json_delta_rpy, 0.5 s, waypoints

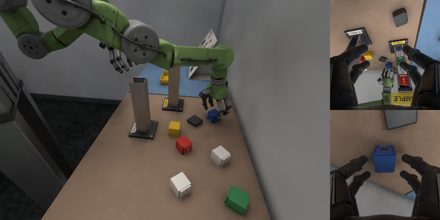R 628 -275 58, 15 -1 -99, 4 100 0, 64, tips 18 -40 147, 18 39 147, -18 39 147, -18 -39 147. L 346 31 229, 24 -33 -91, 80 60 0, 64, tips 18 40 147, 18 -40 147, -18 -40 147, -18 40 147. Base. Camera 127 -647 492, 42 68 -60, 85 -52 -1

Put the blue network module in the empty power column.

{"right": {"position": {"x": 0.0, "y": 0.0, "z": -16.0}, "rotation": {"roll": 0.0, "pitch": -0.1, "yaw": -0.6}, "thumb": {"thumb_x": 0.0, "thumb_y": 0.2, "thumb_z": 0.0}, "index": {"index_x": 0.0, "index_y": 0.1, "index_z": 0.0}, "middle": {"middle_x": 0.0, "middle_y": 0.1, "middle_z": 0.0}, "ring": {"ring_x": 0.0, "ring_y": -0.2, "ring_z": 0.0}}, "left": {"position": {"x": -0.1, "y": 0.2, "z": 0.6}, "thumb": {"thumb_x": 0.0, "thumb_y": 0.5, "thumb_z": 0.3}, "index": {"index_x": 0.0, "index_y": -0.4, "index_z": 0.0}, "middle": {"middle_x": 0.0, "middle_y": -0.4, "middle_z": 0.0}, "ring": {"ring_x": 0.0, "ring_y": 0.5, "ring_z": 0.3}}}
